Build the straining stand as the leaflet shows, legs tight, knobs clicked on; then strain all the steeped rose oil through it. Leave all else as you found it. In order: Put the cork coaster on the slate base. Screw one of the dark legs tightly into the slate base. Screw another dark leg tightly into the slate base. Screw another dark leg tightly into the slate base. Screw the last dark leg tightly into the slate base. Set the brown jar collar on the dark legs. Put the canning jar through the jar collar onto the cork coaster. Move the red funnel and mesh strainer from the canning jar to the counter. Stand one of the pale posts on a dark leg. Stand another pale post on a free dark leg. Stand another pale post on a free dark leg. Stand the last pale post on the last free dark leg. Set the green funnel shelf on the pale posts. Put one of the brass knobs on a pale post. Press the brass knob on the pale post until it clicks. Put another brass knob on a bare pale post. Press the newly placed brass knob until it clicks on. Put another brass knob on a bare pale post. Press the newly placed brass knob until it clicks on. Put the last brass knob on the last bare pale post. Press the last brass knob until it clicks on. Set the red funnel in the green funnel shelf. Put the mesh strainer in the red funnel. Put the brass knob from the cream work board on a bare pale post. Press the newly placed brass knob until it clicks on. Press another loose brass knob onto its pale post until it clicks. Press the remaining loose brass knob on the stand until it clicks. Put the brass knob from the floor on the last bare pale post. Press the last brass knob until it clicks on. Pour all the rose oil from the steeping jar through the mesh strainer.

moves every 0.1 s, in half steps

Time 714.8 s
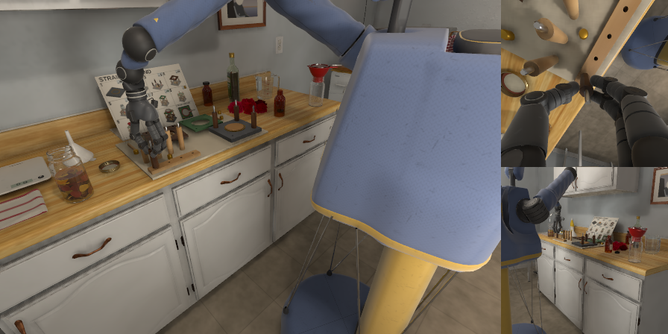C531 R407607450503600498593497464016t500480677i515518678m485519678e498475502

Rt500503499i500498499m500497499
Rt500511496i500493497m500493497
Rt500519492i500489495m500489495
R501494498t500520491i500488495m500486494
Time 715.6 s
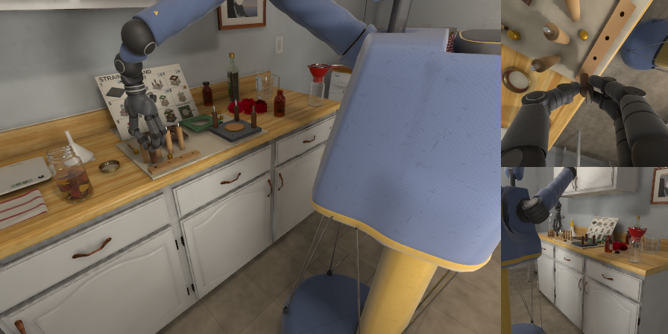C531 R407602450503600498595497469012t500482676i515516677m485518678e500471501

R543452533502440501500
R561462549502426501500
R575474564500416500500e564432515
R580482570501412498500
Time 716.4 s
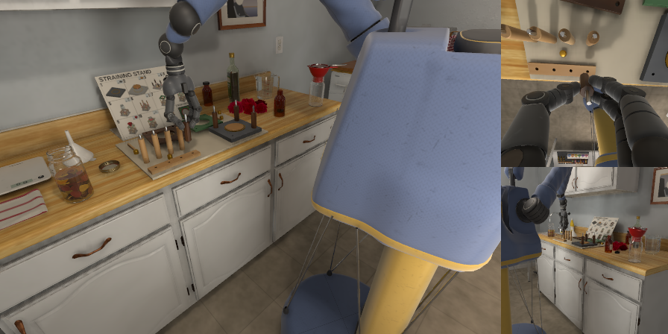C531 R436593476501600502568498573012t500482676i515516677m485518678e528445508

R588502576501412498500e565456507
R588504576501412498500e566460509
R588504576500410500500e563464510
R586506575500412500500e561470516
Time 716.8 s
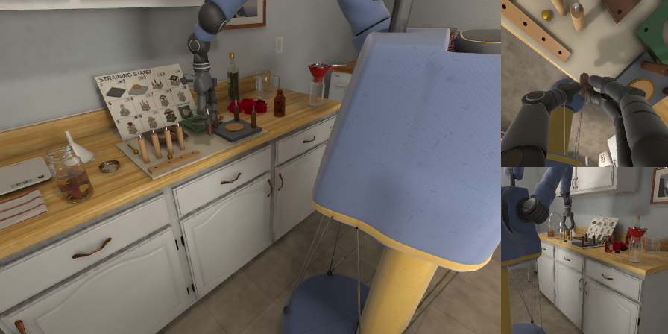C531 R454594493499600503510497599012t500482676i515516677m485518678e543436510

R580506570503418500500e556484545
R573508565503426500500e551502576
R561508556501438498500e543510583
R551508546501448498500e536514575
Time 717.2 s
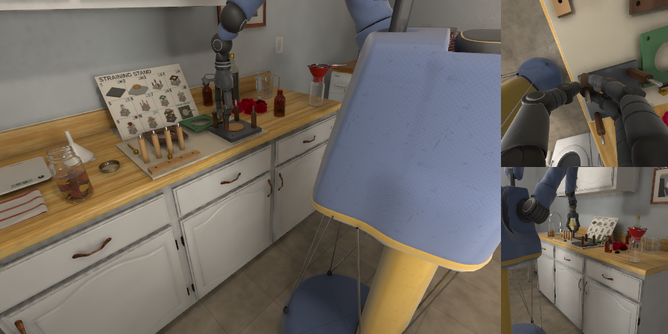C531 R469596507498600502458497591012t500482676i515516677m485518678e555434523

R536506529501462498500e527520568
R524502518501474498500e520522560
R514500508503486500500e510516537
Re499508514
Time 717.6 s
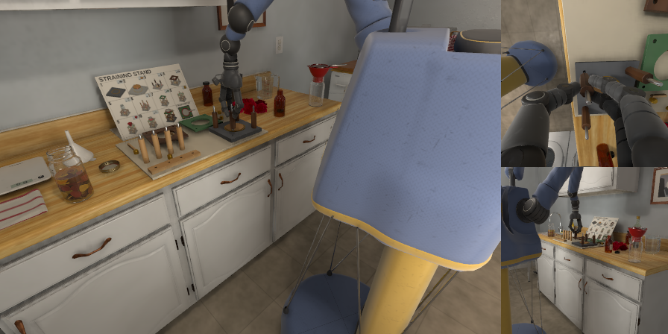C531 R475597513497600502440497580012t500482676i515516677m485518678e560437534

hold
hold
hold
hold
hold
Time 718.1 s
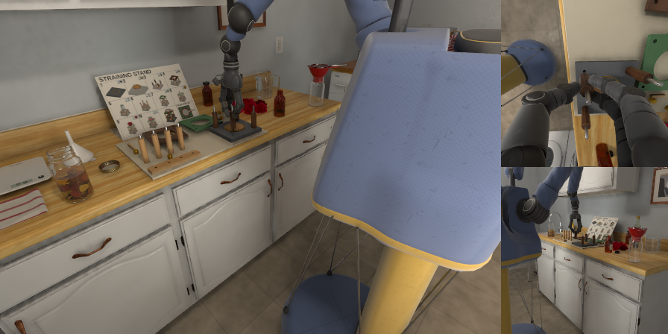C531 R475597513497600503440496580012t500482676i515516677m485518678e560437534

hold
R500498497
R498502496
R496506495e488514516
R498508493503500500500e486518522
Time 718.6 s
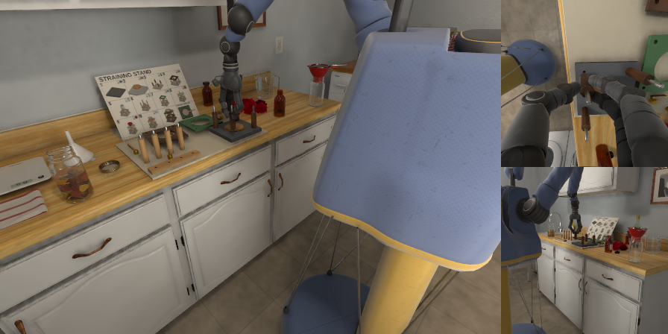C531 R474599512497600503440496580012t500482676i515516677m485518678e559438535

R498508493e486518519
R498508493503500500500e485516516
R498508493e486518519
R498508496e487520520
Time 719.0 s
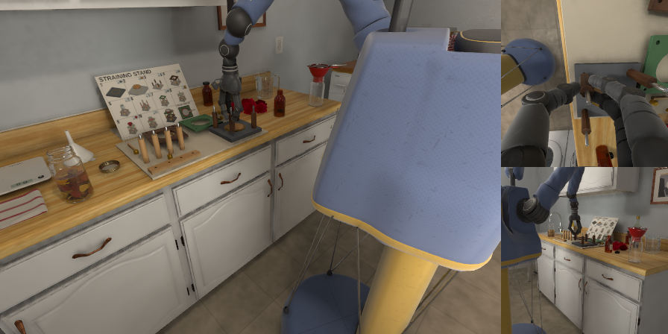C531 R474601512498600504440495580012t500482676i515516677m485518678e556441538

R498510496502500501500e489520522
R500510497e489520522
R502510497e490518523
R501508496e492518521
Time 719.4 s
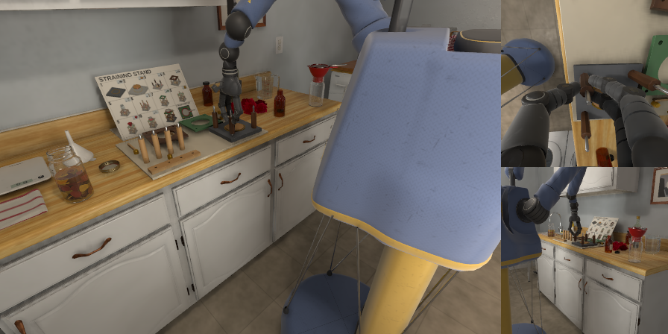C531 R474603512497600505440494580012t500482676i515516677m485518678e555444542

R501508496e490518520
R500510497e490518517
R500510497e491518518
R501510498e491520518
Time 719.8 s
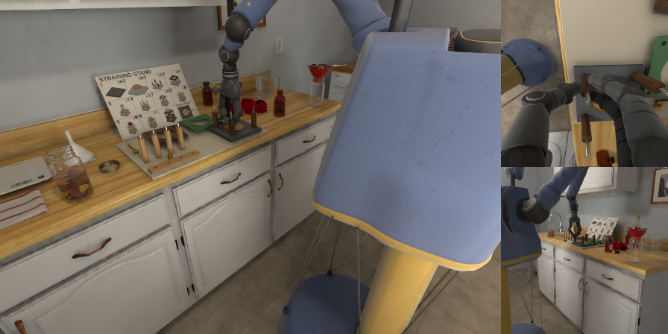C531 R473605511497600505440494580012t500482676i515516677m485517678e553447545

R501498498e499502502
hold
hold
hold
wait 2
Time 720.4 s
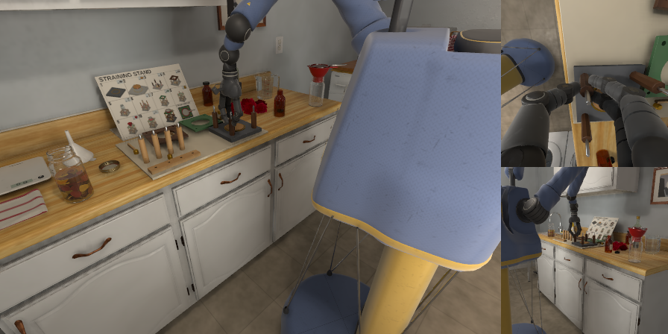C531 R473605511497600505440495580012t500482676i515516677m485517678e553447545

R500498500500522500500e495528536
R500500500500548500500e493558572
R498500499500574500500e487590600
R497500500500594500500e485582579
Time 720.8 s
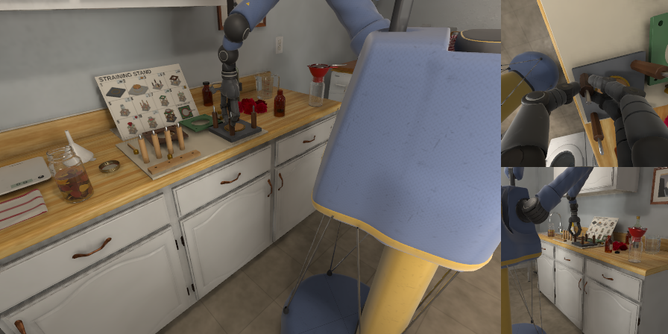C531 R473605511499600505466495594012t500482676i515516677m485517678e552457557

R497500500498604499500
R498500499501604498500
R499500502501604498500e488526519
R499500502500604500500
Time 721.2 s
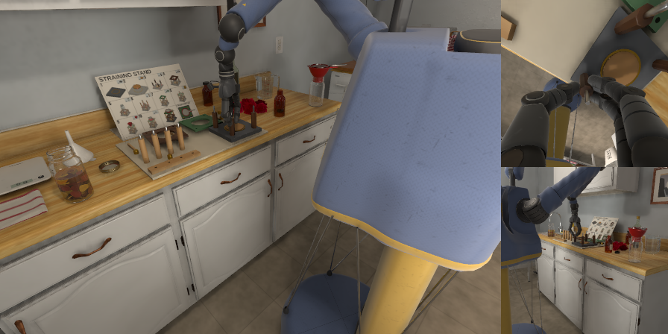C531 R472605511503600504538495592012t500482676i515515677m485517677e550465564

R500500503500606500500e496528525
R500500503500604500500
R500500503500604497500e501530526
R502500504498604499500
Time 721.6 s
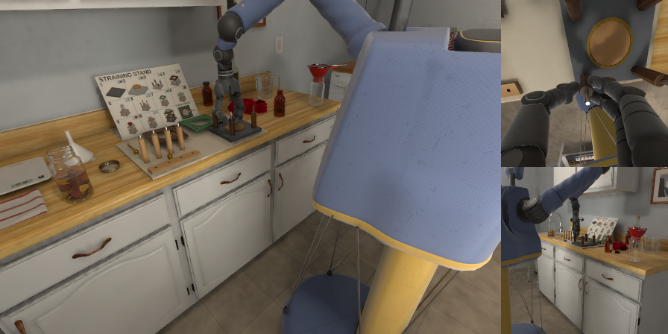C531 R472605512504600500591496542012t500482676i515515677m485517677e550471569

R502500504500604500500e508532529
R502500504501604498500
R503500502501604498500e508528526
R503500502500604500500
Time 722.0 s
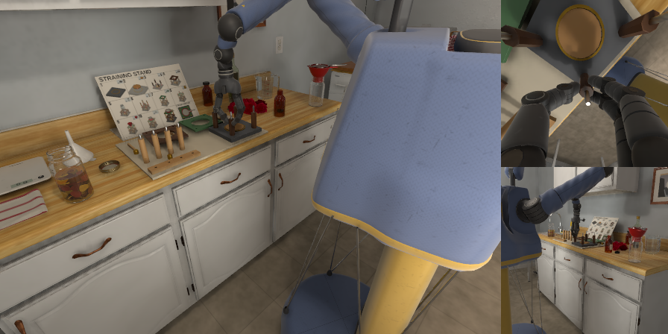C531 R472605513504600497595496469012t500482676i515515677m485517678e552477575

R505500504500602500500e516530529
R506500502498600499500
R506500502498600499500i500488496m500484494e514526525
R507500500498600499500
